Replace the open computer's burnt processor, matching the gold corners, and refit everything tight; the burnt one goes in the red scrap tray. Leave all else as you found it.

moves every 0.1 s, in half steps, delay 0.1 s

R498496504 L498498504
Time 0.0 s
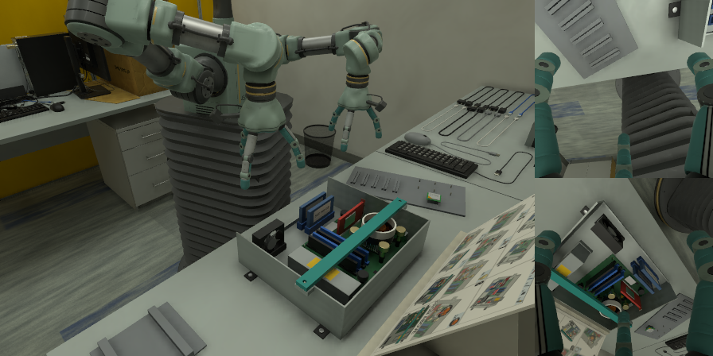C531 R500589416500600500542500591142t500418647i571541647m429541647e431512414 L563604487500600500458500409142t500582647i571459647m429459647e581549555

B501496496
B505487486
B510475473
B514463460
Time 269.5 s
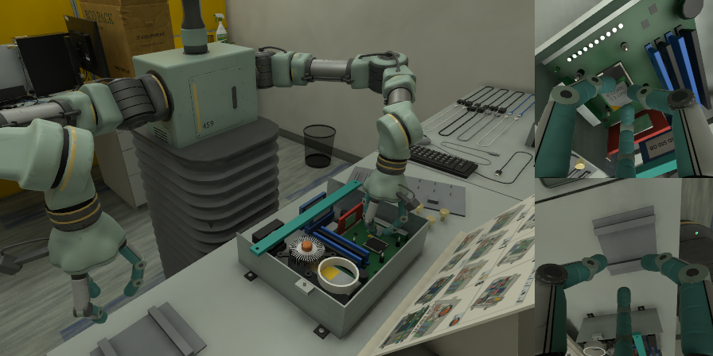C531 R442603340500600500496500600045t500470647i526515646m474515647e377550366 L564629409492599492431489429022t500513643i521493646m478493646e580557483

L505544504493496506500
L501532503
L499524502497500501500
L499516502
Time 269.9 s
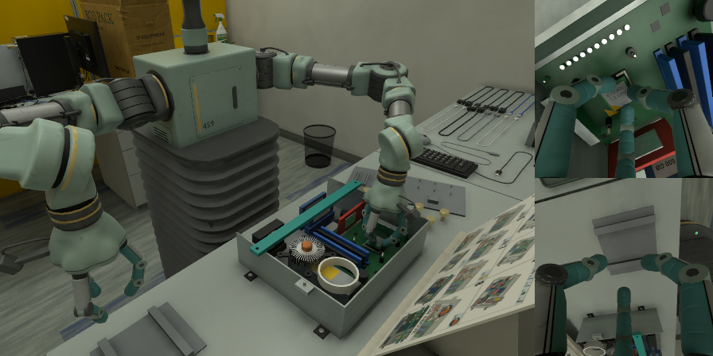C531 R442603340500600500496500600045t500470647i526515646m474515647e377550366 L565636409489599488433484428022t500513643i521493646m478493646e582564485

L501510503
L501502503
hold
hold
Li488503495m512503495
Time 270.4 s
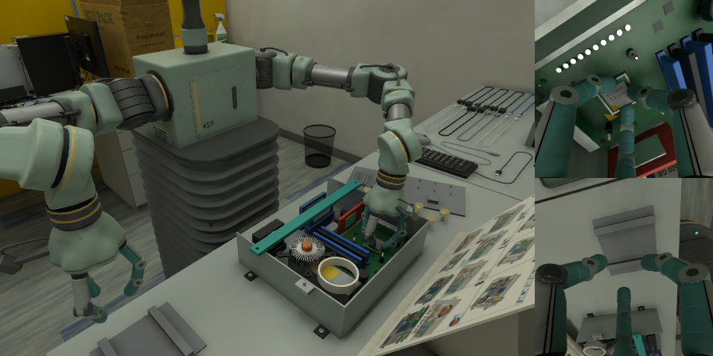C531 R442603340500600500496500600045t500470647i526515646m474515647e377550366 L565638409489599487432484428022t500513643i521493646m478493646e582565485

Lt500504501i492501497m508501497
Lt500511503i499497499m501497499
Lt500515503i504494500m496494500
Li505493501m495493501
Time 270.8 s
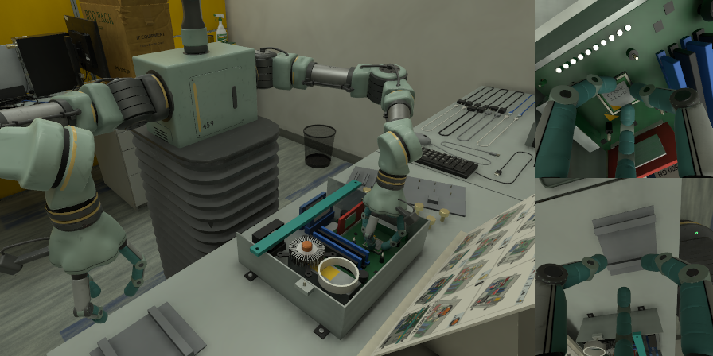C531 R442603340500600500496500600045t500470647i526515646m474515647e377550366 L565638409489599488432484428025t500517644i521494646m478493646e582565485

Lt500507501i505492501m496493501
Li505492501m496493501
Li504493501m497493501
L500498504
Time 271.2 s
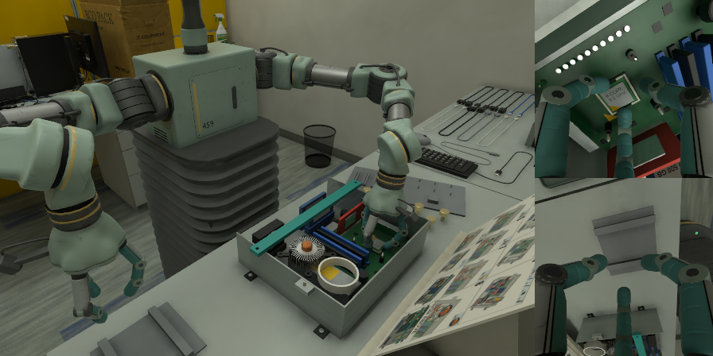C531 R442603340500600500496500600045t500470647i526515646m474515647e377550366 L565638409490599487432484428040t500528647i524487646m476487646e582565485

L500486504m498495502
L500472504i500499500
L500460504i499502500m499498501
L498456504i498503500m501503500
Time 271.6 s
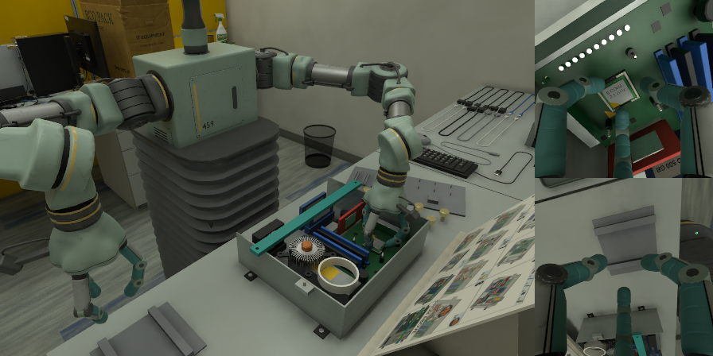C531 R442603340500600500496500600045t500470647i526515646m474515647e377550366 L565635409490599488432484428046t500529647i527482647m473481647e582564485

L498468504
Lm502503499
hold
hold
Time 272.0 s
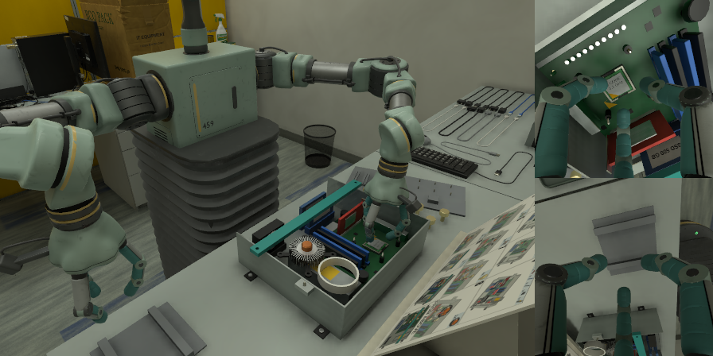C531 R442603340500600500496500600045t500470647i526515646m474515647e377550366 L565631409490599488432484428043t500529647i525485647m474485647e582561486

R520498514500498500500t500505500i497498500m504498500 L501478503t500496500i496503500m504503500
R541500526500496500500i496498500 L501456503t500495500
R571502542500494500500t500505500i496498500m504497500 L504424506500496500500i496503500m504503500
R593504555500492500500i496498500m503498500 L513410515502488501500t500497499i495503498m504503498
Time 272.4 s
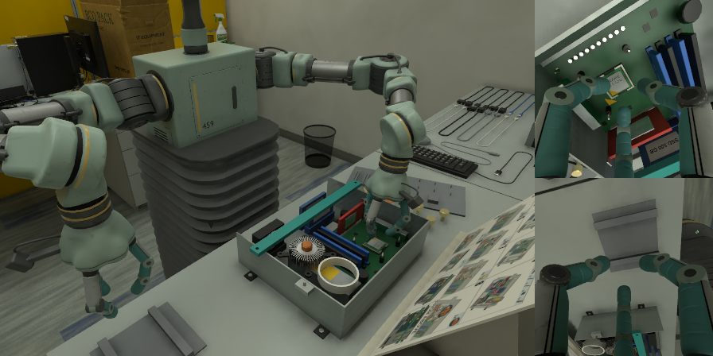C531 R446603342500600500494500600038t500474647i524514646m476514647e379549366 L565627409490599488432484428035t500525647i522487647m478487647e582559486

R610504563500492500500t500504499i496498499m504497499 L536422537506464501500t500499500i499500500m501500500
R616506568500492500500t500501500i498499500m502499500 L561450562512438503500m501500500
R618506569500492500500 L581476581514418502500i501499501m500500501
R620506570501490498500e618482476 L588490586514412502500
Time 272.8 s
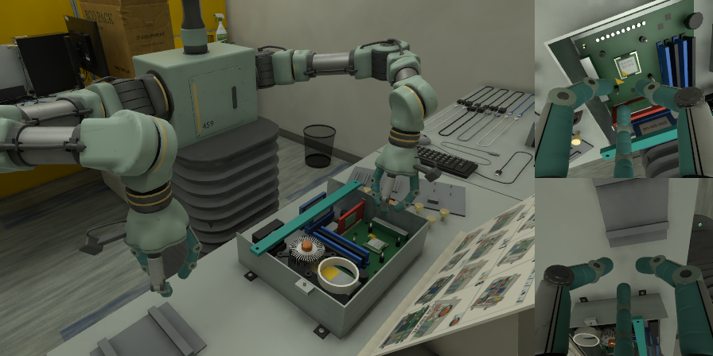C531 R465605352499600500490500599031t500477646i520512646m480512646e393545360 L572615416491599489452487413031t500524647i520488647m480488646e583551491

R620506568501490498500t500499500 L589496587515410501500
R619508567501490498500 L589498587513410500500
R619508567501490498500 L589498587512410497500
R619508567501490498500 L588500586511410496500
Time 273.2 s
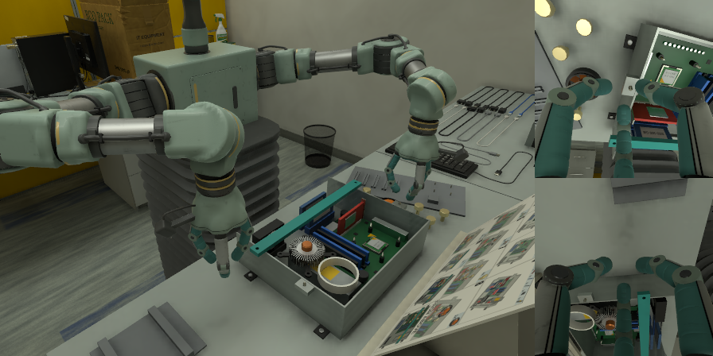C531 R486606363499600500484500599032t500476647i521512646m479512647e413543357 L588614431495600494504494400031t500524647i521488647m480488647e587550503

R619506567501490498500 L583512581511414496500
R617506566500490500500 L575530575509422495500
R613506565500490500500 L550560553506446496500
R604506560500492500500 L525578527504472497500
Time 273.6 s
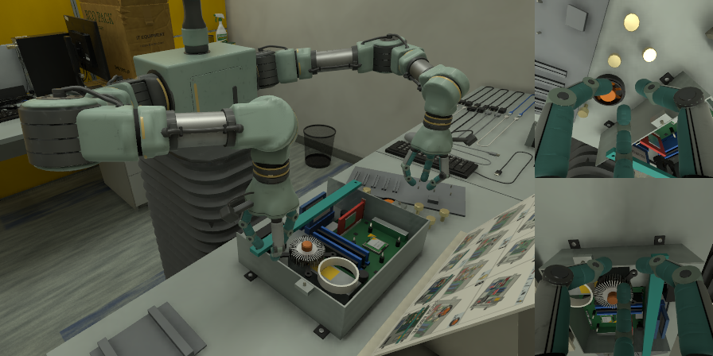C531 R507608375499600500478500598032t500476647i521512646m479512647e436543358 L602618444499600499551499414031t500524647i521488647m480488647e588551513

R583506548501494498500 L505576509
R559502535499496497500 L499558502
R531500519 L496532500
R511498510
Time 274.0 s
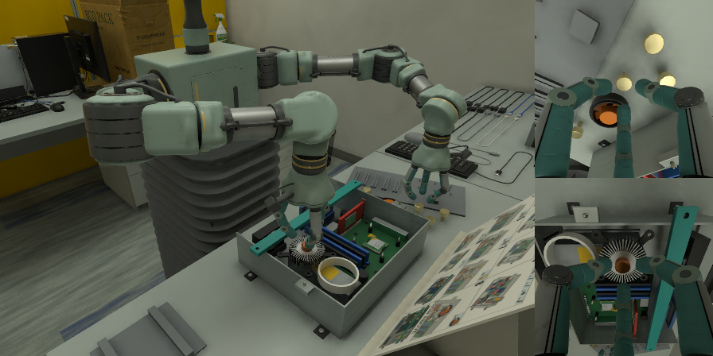C531 R521609383499600500474500597032t500476647i521512646m479512647e453543362 L605631446500600500558500418031t500524647i521488647m480488647e589559515

hold
hold
hold
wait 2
R496498498 L496496498
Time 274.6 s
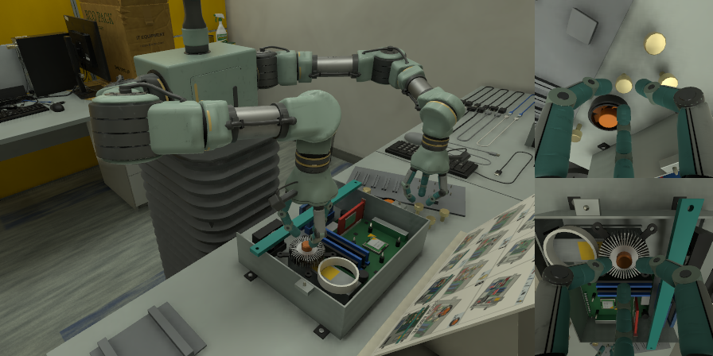C531 R522609383500600500474500597032t500476647i521512646m479512647e455543363 L605632446500600500557500418031t500524647i521488647m480488647e589560515

R495498497
L496496498
hold
hold
hold
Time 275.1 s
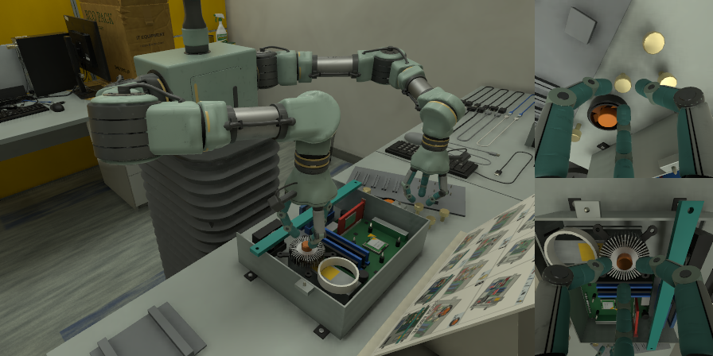C531 R522609383500600500474500597032t500476647i521512646m479512647e454543363 L604631446500600500557500418031t500524647i521488647m480488647e589560514

R496510503
R495522502503504499500
R495532502
R496530500
R497520501
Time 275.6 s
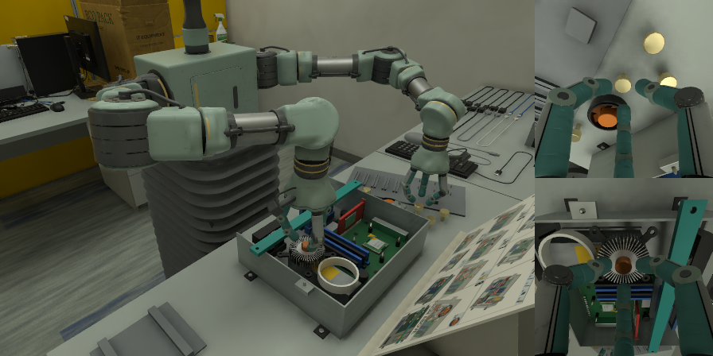C531 R521612383500600501476499597032t500476647i521512646m479512647e454546362 L604631446500600500557500418031t500524647i521488647m480488647e589560514

hold
hold
hold
R497500501t500504500i497498500m504498500
R497502501t500505500
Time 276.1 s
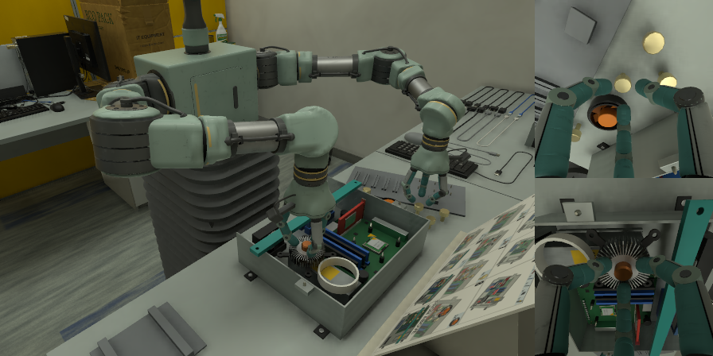C531 R521615383500600501476499597032t500476647i521512646m479512647e454548362 L604631446500600500557500418031t500524647i521488647m480488647e589560514

Ri496497500m504498500
Rt500505500i496497500m504497500
Rt500505500i496498500m504497500
Ri496498500m504497500
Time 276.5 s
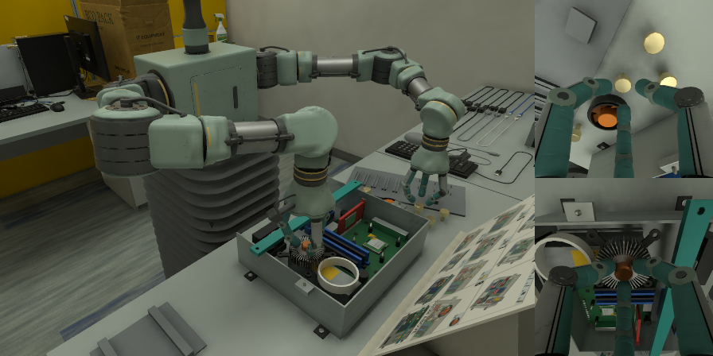C531 R522615383500600501476500597022t500481646i517510646m484510647e454548362 L604631446500600500557500418031t500524647i521488647m480488647e589560514

Rt500499500i500499500m502499500
Rt500507496i491495495m509495495
Rt500514492i483490489m518490489
R497498501t500520489i476487484m524487484
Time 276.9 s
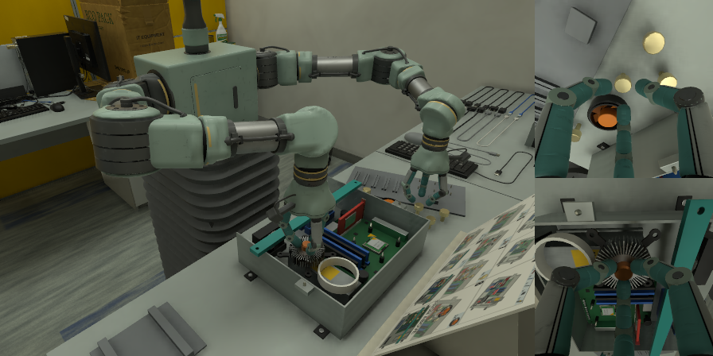C531 R522615383500600501476500597017t500483646i515508646m486508646e454548362 L604631446500600500557500418031t500524647i521488647m480488647e589560514

R497480501t500519490m522487485
R502462505t500518491i478487486
R525456518
R550462535498498499500
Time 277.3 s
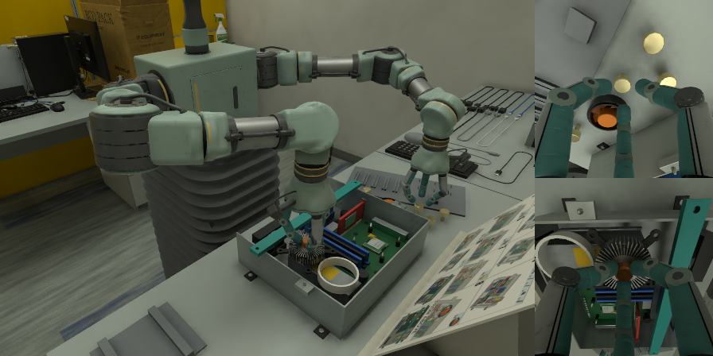C531 R522612383500600501476499597016t500484646i514508646m487508646e454546362 L604631446500600500557500418031t500524647i521488647m480488647e589560514

R577478552
R593488562
R602494566
R603496569500498500500
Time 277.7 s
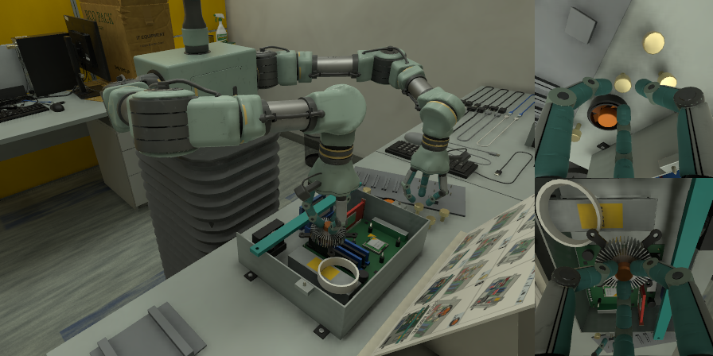C531 R533609390500600500475500597016t500484646i514508646m487508646e466544369 L604631446500600500557500418031t500524647i521488647m480488647e589560514

R601496568 L496496500
R601496568
R599500567501498498500
R594508562
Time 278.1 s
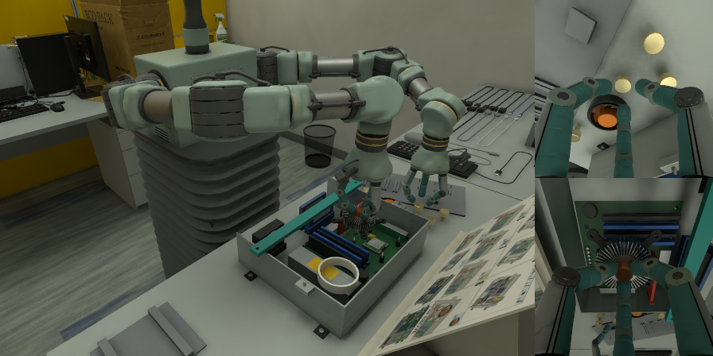C531 R554609403499600500474499597016t500484646i514508646m487508646e484545382 L604631446500600500557500418031t500524647i521488647m480488647e589560514

R571536547
R544560530
R518566513
R505552504
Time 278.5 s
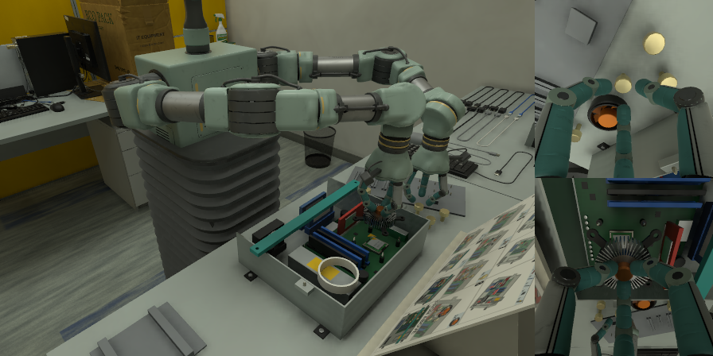C531 R566616411499600501474499596016t500484646i514508646m487508646e496550396 L605631446500600500557500418031t500524647i521488647m480488647e589560514

R497528501
R495512502
hold
hold
